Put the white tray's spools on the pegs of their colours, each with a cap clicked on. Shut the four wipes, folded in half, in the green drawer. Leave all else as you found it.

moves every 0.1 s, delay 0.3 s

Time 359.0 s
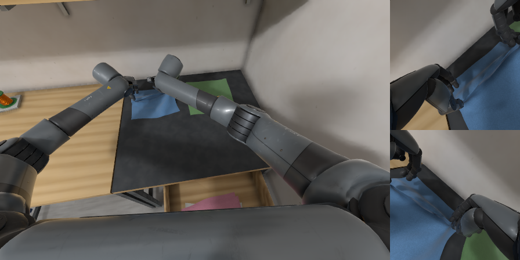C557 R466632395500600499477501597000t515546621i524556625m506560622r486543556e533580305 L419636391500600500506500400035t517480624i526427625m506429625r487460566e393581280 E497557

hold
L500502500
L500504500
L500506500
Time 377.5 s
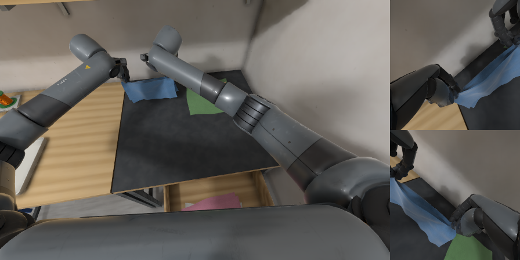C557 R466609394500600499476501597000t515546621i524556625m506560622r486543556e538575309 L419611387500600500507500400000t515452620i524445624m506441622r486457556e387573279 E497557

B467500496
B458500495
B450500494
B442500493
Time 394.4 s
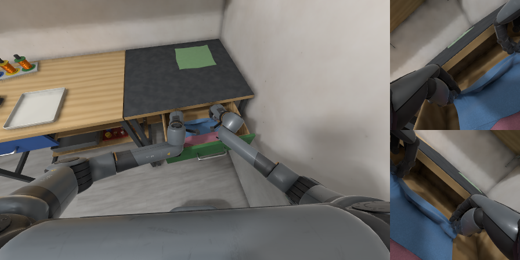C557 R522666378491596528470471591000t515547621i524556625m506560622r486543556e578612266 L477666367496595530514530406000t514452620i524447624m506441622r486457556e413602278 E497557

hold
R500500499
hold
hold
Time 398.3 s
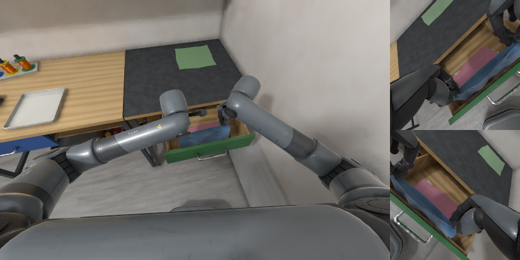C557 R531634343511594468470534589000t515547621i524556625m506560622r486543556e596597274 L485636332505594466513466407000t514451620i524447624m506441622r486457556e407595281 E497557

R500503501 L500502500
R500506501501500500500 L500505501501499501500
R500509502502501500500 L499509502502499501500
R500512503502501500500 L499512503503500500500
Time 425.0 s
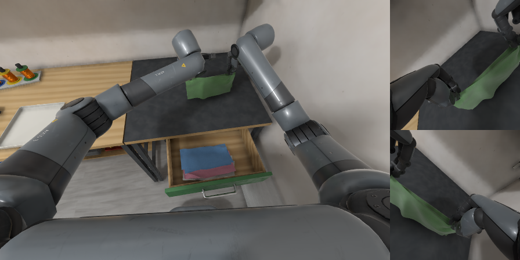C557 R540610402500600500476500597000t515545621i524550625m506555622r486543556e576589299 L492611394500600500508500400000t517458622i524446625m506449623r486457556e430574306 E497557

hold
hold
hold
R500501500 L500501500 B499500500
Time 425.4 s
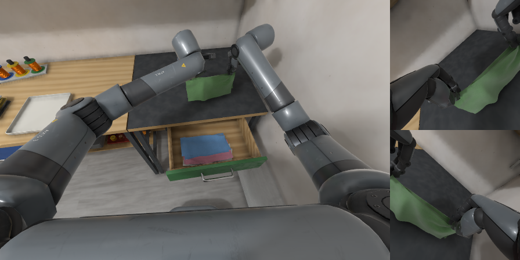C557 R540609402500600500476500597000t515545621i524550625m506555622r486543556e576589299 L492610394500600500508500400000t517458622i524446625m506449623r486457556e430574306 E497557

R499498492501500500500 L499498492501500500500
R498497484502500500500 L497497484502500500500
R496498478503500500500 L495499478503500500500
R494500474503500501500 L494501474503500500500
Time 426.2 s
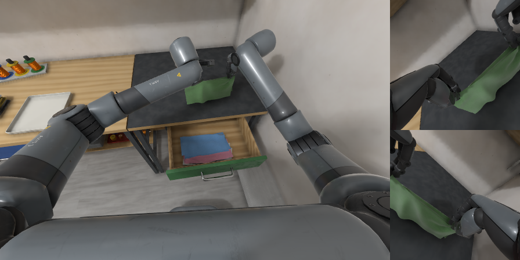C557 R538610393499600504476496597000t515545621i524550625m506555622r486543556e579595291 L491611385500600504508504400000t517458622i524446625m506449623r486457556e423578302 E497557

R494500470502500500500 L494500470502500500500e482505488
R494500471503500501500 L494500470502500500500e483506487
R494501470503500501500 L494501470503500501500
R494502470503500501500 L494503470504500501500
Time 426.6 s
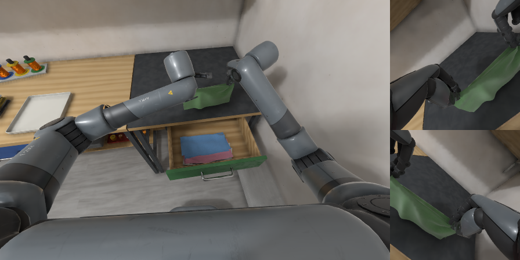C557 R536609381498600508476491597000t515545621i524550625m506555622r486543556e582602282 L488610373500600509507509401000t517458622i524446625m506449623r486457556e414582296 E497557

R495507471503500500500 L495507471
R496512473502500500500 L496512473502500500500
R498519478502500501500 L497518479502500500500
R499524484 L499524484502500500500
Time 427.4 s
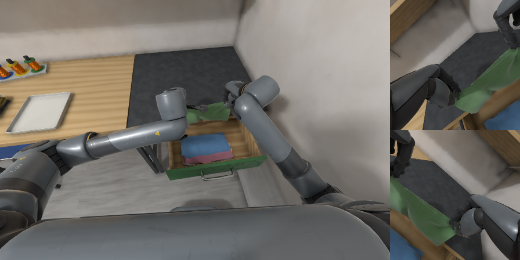C557 R532617358496598517477482596000t515545621i524550625m506555622r486543556e586611259 L484618350499598517506517402000t517458622i524446625m506449623r486457556e403590283 E497557

R500520499 L500519500
R500513499501500500500 L500513499501500500500
R500507500 L500507500
hold
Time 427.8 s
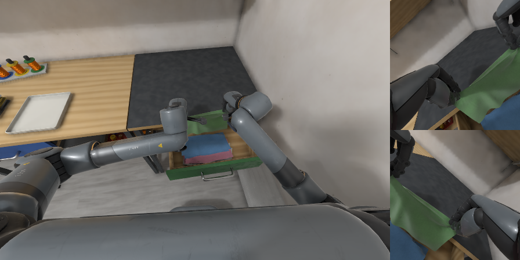C557 R532629358495598519477481595000t515545621i524550625m506555622r486543556e586613252 L484630350499598519506519402000t517458622i524446625m506449623r486457556e403593280 E497557

hold
hold
hold
hold
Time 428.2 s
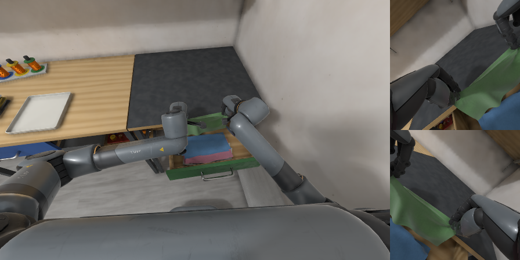C557 R532632358495598520477480595000t515545621i524550625m506555622r486543556e585614251 L484634350499598520506520402000t517458622i524446625m506449623r486457556e403594279 E497557

R501502499 L500502499
R501505498 L500505498
R501509497501500500500 L501509497
R501512495 L501511496
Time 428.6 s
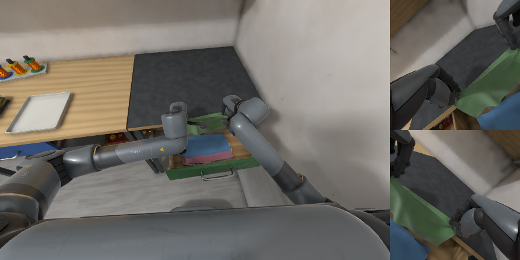C557 R532632358495598520477480595000t515545621i524550625m506555622r486543556e585614251 L484634350499598520506520402000t517458622i524446625m506449623r486457556e403594279 E497557

R501512494500500500500 L501512494e500501498
R501511493498500500500 L501511493499500500500
R501511492 L501510493498500500500
R501511492498500499500 L501510492498500500500
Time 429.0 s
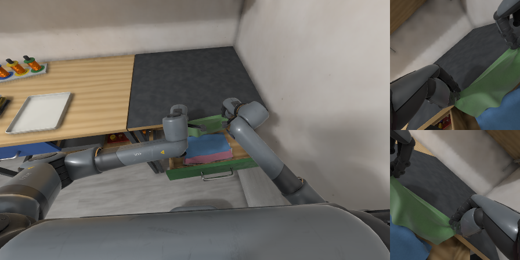C557 R532636356495598520477479595000t515545621i524550625m506555622r486543556e585614248 L485637348499598520506520402000t517458622i524446625m506449623r486457556e404595278 E497557

R501510491497500499500 L501509491498500500500
R502509491497500499500 L501510491497500500500
R502508491497500499500 L502509491496500500500
R502509491495500499500 L502509491495500500500
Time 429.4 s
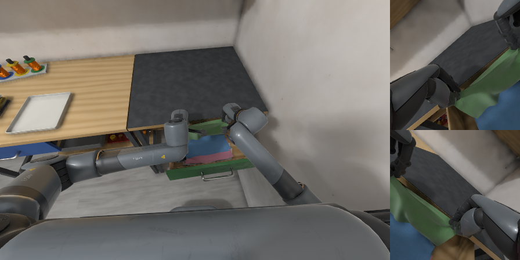C557 R532641353495598518477481595000t515545621i524550625m506555622r486543556e585614245 L485642345499598518506518402000t517458622i524446625m506449623r486457556e404596277 E497557

R502509491494500499500 L501509491495500500500
R502509491495500498500 L501509491495500500500
R501509491495500498500 L502509491495500499500
R501509491495500499500 L502509491495500499500
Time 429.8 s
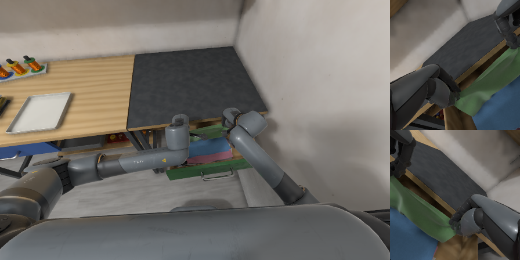C557 R533645349497599512477487596000t515545621i524550625m506555622r486543556e586614243 L486646341499599513506513401000t517458622i524446625m506449623r486457556e404598275 E497557

R501509491495500499500 L502509491494500500500
R502509490495500499500 L502508491495500500500
R502509490495499499500 L501508490495500500500e500500500
R502508491495499499500 L501509490495500500500
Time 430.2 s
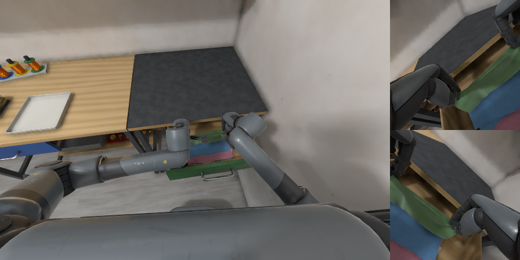C557 R534649345499600505476495597000t515545621i524550625m506555622r486543556e586614242 L487650337500600505507505400000t517458622i524446625m506449623r486457556e405599274 E497557

R501508491495500498500 L501509491495500500500
R501508491495500498500 L502508491494500499500
R502507491495500499500 L501507491495500499500
R502507492496500499500 L501507492496500500500
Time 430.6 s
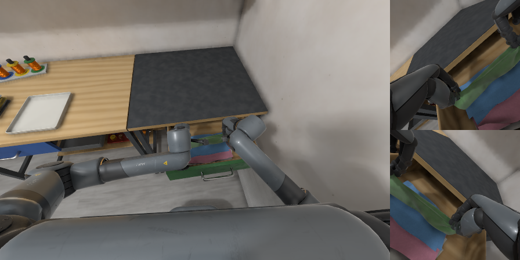C557 R535652340500600497476503597000t515545621i524550625m506555622r486543556e587614241 L487654333500600498507498400000t517458622i524446625m506449623r486457556e405600274 E497557

R501505494497500499500 L501506494497500500500
R501504496497500499500 L501504496497500500500
R500502498
hold
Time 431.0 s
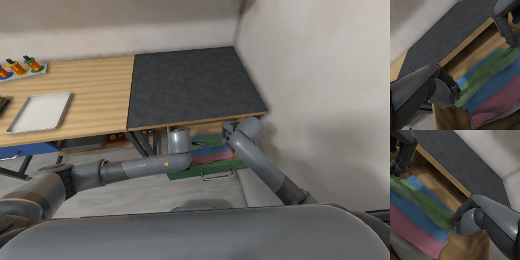C557 R535656336502600491476510597000t515545621i524550625m506555622r486543556e587614241 L488657328501600490507490401000t517458622i524446625m506449623r486457556e406601273 E497557

hold
hold
R500500499 L500500499
R501502498 L500502497499500500500
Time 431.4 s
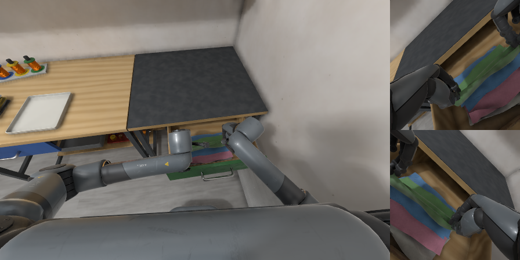C557 R535657335503599488476512596000t515545621i524550625m506555622r486543556e587614241 L488658327501599488507488401000t517458622i524446625m506449623r486457556e406601272 E497557

R501503497499500500500 L500503496498500500500
R501503497498501500500 L501503495
R500503497498501499500 L501503495498500500500
R500503496498500499500 L501503495
R500503496 L500503496498500500500
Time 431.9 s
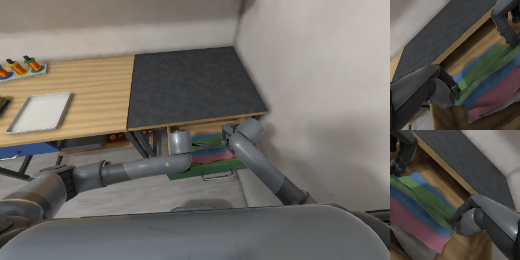C557 R536658334503599487476513596000t515546621i524550625m506555622r486543556e587613241 L488659326501599486507486401000t517458622i524446625m506449623r486457556e406601272 E497557

R501503497498500500500 L500503495
R501503497498500500500 L501503495498500499500
R501503497498500500500 L501503495
R500503496498500499500 L500503496498500500500
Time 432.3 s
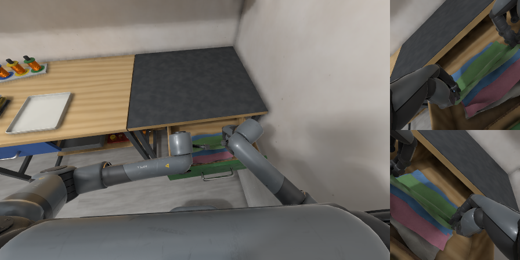C557 R536659333504599485477516596000t515546621i524550625m506555622r486543556e587614240 L489660324501599484507484402000t517458622i524446625m506449623r486457556e406602272 E497557

R500503496498500499500 L500503496498500500500
R501503496498500499500 L501503496498500500500
R501503496498500500500 L501503496498500500500
R501503497498500500500 L501503496498500500500
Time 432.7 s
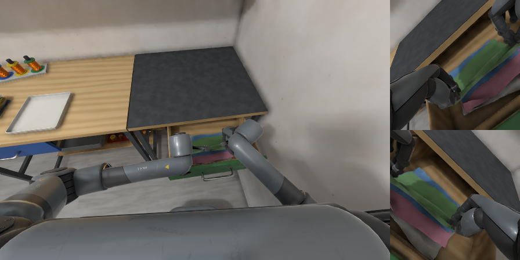C557 R536660331504598482477519595000t515546621i524550625m506555622r486543556e587614240 L489662322501598481507481402000t517458622i524446625m506449623r486457556e406603271 E497557

R501504497498500499500 L500503496498500500500
R500504497498500499500 L500504495498500500500
R500503496 L500504496498500500500
R501503496498500500500 L501504496498500500500e499499502
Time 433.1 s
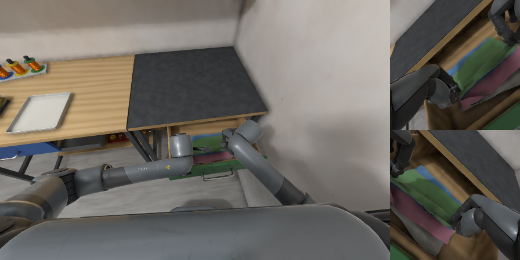C557 R536662330505598479477522595000t514546621i524550625m506555622r486543556e587614240 L489663320502598478507478403000t517458622i524446625m506449623r486457556e407603270 E497557

R501504496e503499501 L501504496498500500500
R501504497498500499500 L500504496498500500500
R501504497498500499500 L500504496498500500500
R500504496498500500500 L500504496498500500500
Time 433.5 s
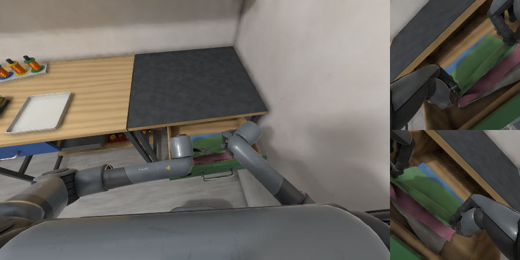C557 R536663328505597476477524594000t514546621i524550625m506555622r486543556e587614240 L490664318502597476507476403000t517458622i524446625m506449623r486457556e407603270 E497557

R500504496498500500500 L501504496498500500500
R501504497 L501504497
R501503498499500499500 L500503498499500500500
L500502498
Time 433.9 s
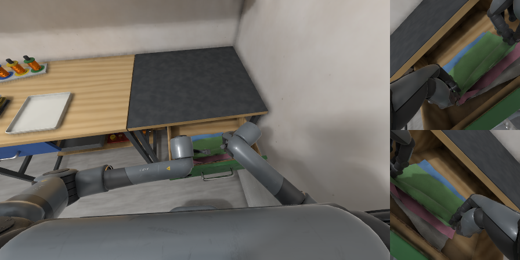C557 R537665326506596473477527593000t514546621i524550625m506555622r486543556e588613240 L490666316502596473507473404000t517458622i524446625m506449623r486457556e407603270 E497557

hold
hold
hold
R500499500 L500498500
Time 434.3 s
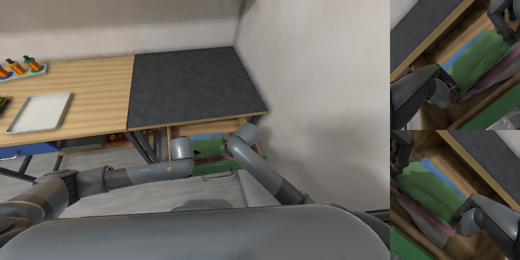C557 R537666325507596472477529593000t514546621i524550625m506555622r486543556e588613240 L490667315502596472507472404000t517458622i524446625m506449623r486457556e407604270 E497557

R500497500t506522489i499483492m500492496 L500497500
Rt505513494i499491496m500496498r500499502 Lt502484493i499510495m500506496r500501502
Rt503495500i500505499m500505501r500499505 Lt501501499i500497499m500494500r500501505
Rt502483503i501513501m500511503r500500507 Lt500513501i501487500m500486501r500504507
Rt502482503i501514500r500500507 Lt500516502m500485502r500502507
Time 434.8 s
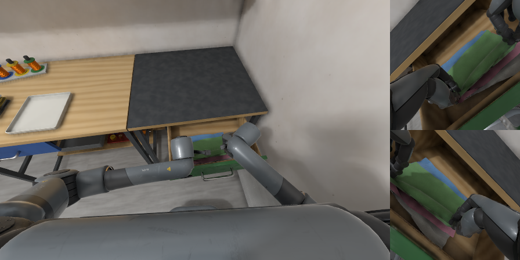C557 R537665325507596472477529593000t514546621i524550625m506555622r486543556e588613240 L490667315502596472507472404000t517458622i524446625m506449623r486457556e407604270 E497557

Rr500499505 Lt499515502i501490500r500500506
Rr500498504 Lt500507501i500497500m500496501r500499504
Ri500502500m500501500r500499502 Lt500502501
Li500501500
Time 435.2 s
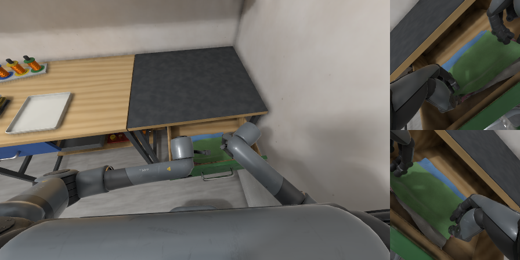C557 R537665326507596472478529593016t517531623i525562625m506564625r487542564e588613240 L490667315502596472507472404018t517469623i525435625m506435624r487461564e407604270 E497557

Lt500499500
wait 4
R500497499499500500500i500501500m500501500 L500496501499500499500
R500493499498500500500t500499500i500502500 L500493502497501499500t500501500i500499500m500499500
R500488500497500500500m500501500 L499489503496501500500
R500486501496500499500t500498500m500502500 L499486504496500500500t500502500i500498500
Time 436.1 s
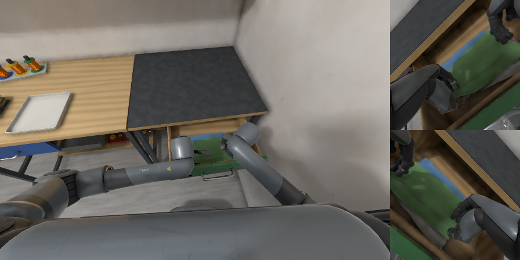C557 R537665325507596472477529593022t517528624i525566625m506566625r487540567e588613240 L490667315502596472507472404022t517473624i525434625m506433625r487460567e407604270 E497557

R500485503496500499500 L499484506496500500500
R499485504497500500500i500501500 L499484507497500500500m500499500
R499485505501500500500t500499500 L499486507501500500500
R498485506505500501500 L498486507505500500500
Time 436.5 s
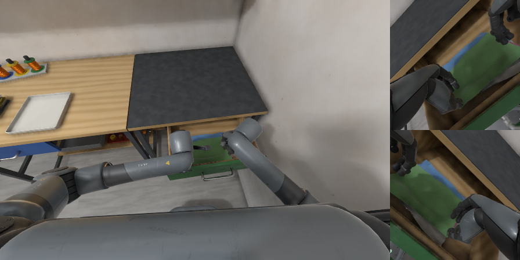C557 R537661325508594468478533592024t517527624i525567625m506567625r487540567e588613242 L490662316502594467506467406024t517474624i525433625m506432625r487460567e407603271 E497557

R499486507506500501500 L498486507506500500500
R499487508506500502500 L499486508506500501500t500501500
R499487509505500502500 L499486508506500501500e497494505
R499487508505500501500 L499487508506500500500
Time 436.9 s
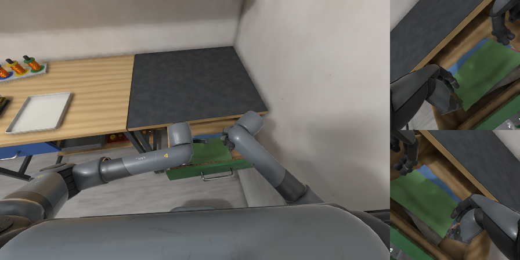C557 R537655327508594468478533592026t517526624i525568625m506568625r487540567e588613245 L489657319502594467506467406026t517474624i525432625m506432625r487460567e407601273 E497557

R499487507505500501500 L498488507505500500500
R498489506505500501500t500499500i500501500m500501500 L498489506505500500500i500499500
R499491505504500501500 L499491505504500501500
R499494504 L500494504502500501500
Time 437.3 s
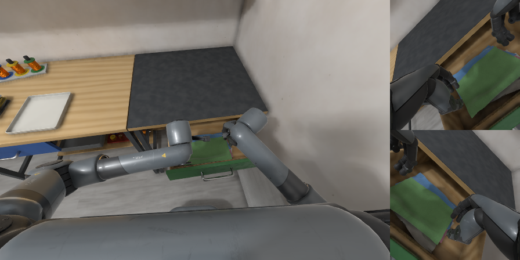C557 R536649331505597477477524594027t516525624i525568625m506568625r487540567e588613245 L489650323502597476506476403027t517475624i525432625m506432625r487460567e405599274 E497557

R500497502501500500500 L500497502501500500500
hold
hold
hold
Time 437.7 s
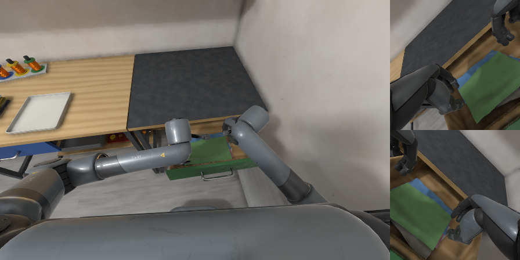C557 R536645334504598482477518596028t516525624i526569625m506569625r487540567e588613246 L488646326501598482506482402027t517475624i526431625m506432625r487460567e405598276 E497557

R500497501501500500500t500499500 L503499495502500500500
R500494503t500498500i500502500m500502500 L507497488504499500500
R500490504502500501500t500497500 L511496480506499501500
R500487505503500501500 L513495476508499501500
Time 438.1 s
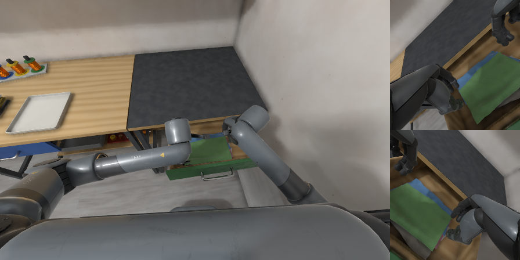C557 R536645334504598483477518596028t516525624i526569625m506569625r487540567e588613246 L488646326502598482506482402027t517475624i526431625m506432625r487460567e405598275 E497557

R500485506t500497500i500502500m500502500 L514495474509498501500
R499485506502500500500 L515496473509498501500e510508497
R499487506503500501500t500497500i500503500m500503500 L515496474509499501500e511508498
R500488506503500501500t501499500m500502500 L516497475509499501500e514510497
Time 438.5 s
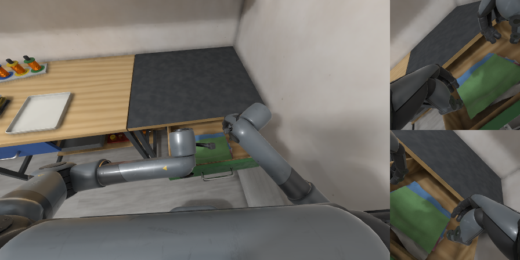C557 R536641336503599486477515596032t516522624i526571625m506571625r487540567e589612246 L492645319501600491507491401027t517475624i526431625m506432625r487460567e407601273 E497557

R500487506503500500500t501495500i501505500m500505500 L517501476511499501500e517511497
R499487506502500500500t500498500i500502500m500502500 L518504478512499501500e520511498
R499489507502500501500t500493500i501506500m500506500 L519506480513498501500e523512498
R499490507502500501500t500498500i500501500m500501500 L521508480514498502500
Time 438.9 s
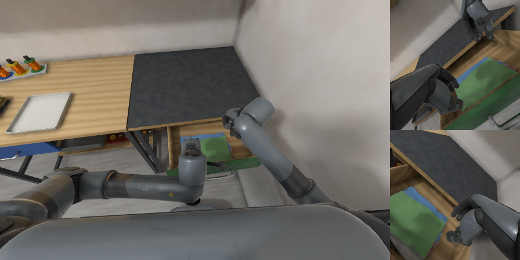C557 R535635338502599489477511597038t516520624i526574625m506574625r487540567e588612249 L499643308499600505509505401027t517475624i526431625m506432625r487460567e412605272 E497557

R499490507502500501500t500494500i501506500m500506500 L522509480514499502500e528514490
R500490507502500500500t500499500i500501500m500501500 L521509481514499502500e526516482
R500491506503500500500t500493500i501507500m500507500 L520509482514499501500e525516477
R500492505t500498500i500501500m500501500 L519510483514499501500e524514477
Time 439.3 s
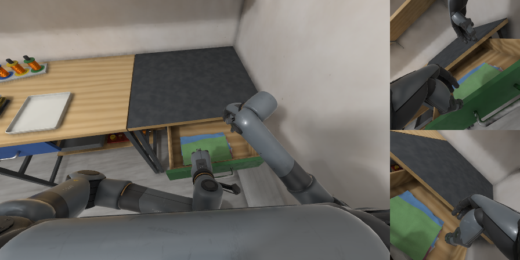C557 R535630341502600492477508597048t517515624i526579625m506579625r487540567e588612252 L507645300497597524511525404028t517475624i526431625m506432625r487460567e422610270 E497557

R499492506502500501500t500493500i501506500m500507500 L517514485514499501500e522511477
R499492508502500501500t500498500i500502500m500502500 L516519488514499502500e521509476
R499492508t500493500i501507500m500507500 L514524492514499502500e520508476
R499493508502500500500t500498500i500502500m500502500 L511526494513499502500e519507477
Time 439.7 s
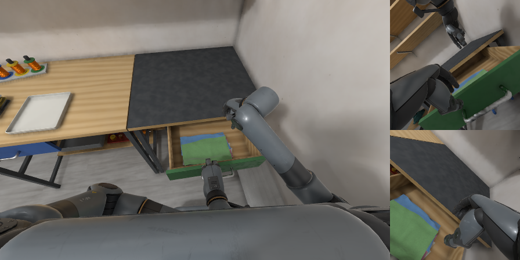C557 R535626344501600496476504597057t517510624i527583625m506583625r487540567e588612254 L516649293494590544511545411028t517475624i526431625m506432625r487460567e433616262 E497557

R498494507t500493500i501507500m500507500 L510525495512500501500e518505478
R498495506t500497500i500503500m500503500 L509522496511500501500e518503480
R499496505501500501500t500492500i501508500m500508500 L506517497509500501500e515502484
R500497504t500491500i501508500m500508500 L504512498506500501500e511501489
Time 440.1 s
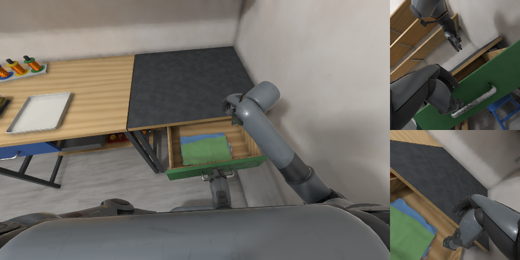C557 R534623348500600498476502597067t517505624i527589625m506589625r487540567e587611257 L521658289490578562511562423028t517475624i526431625m506432625r487460567e442620252 E497557

L502507499503500500500
hold
L500500500
hold
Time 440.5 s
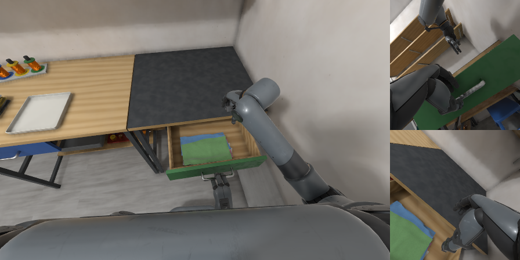C557 R534621350500600500476500597083t516497624i528597625m506596625r487540567e587611259 L524665288489569572510573432028t517475624i526431625m506432625r487460567e448621244 E497557

hold
hold
L500501501
L499502503e500501497
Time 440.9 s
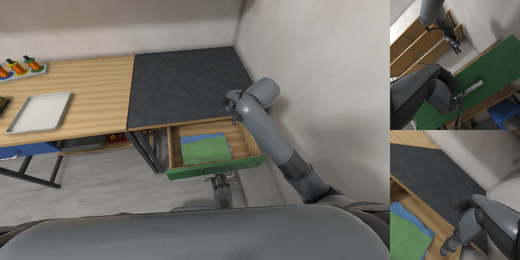C557 R534621350500600500476500597090t516493624i528600625m506600625r487540567e587611259 L525666288489568572510573432028t517475624i526431625m506432625r487460567e449621244 E497557

L499503504e499501496
L499504504e500500497
L499503504e500500498
L499503505e500500498
L499504505e500500499
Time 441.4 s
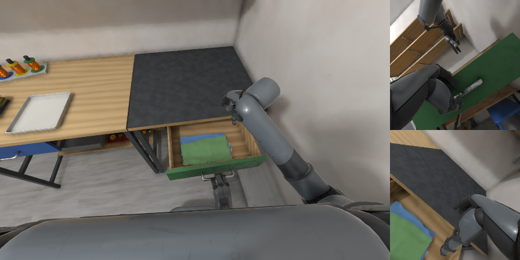C557 R534621350500600500476500597090t516493624i528600625m506600625r487540567e587611259 L524667289489568572510573432028t517475624i526431625m506432625r487460567e449621243 E497557

L499504504
L500503504
L500503504
L499503504
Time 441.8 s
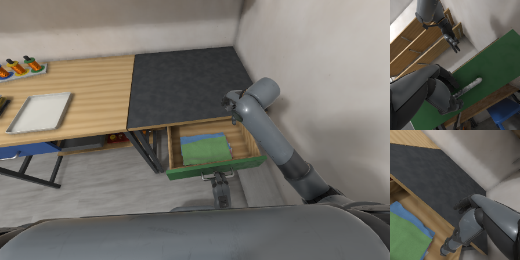C557 R534621350500600500476500597090t516493624i528600625m506600625r487540567e587611259 L524669291489569572510573432028t517475624i526431625m506432625r487460567e449621242 E497557

L499503504
L499503503
hold
hold
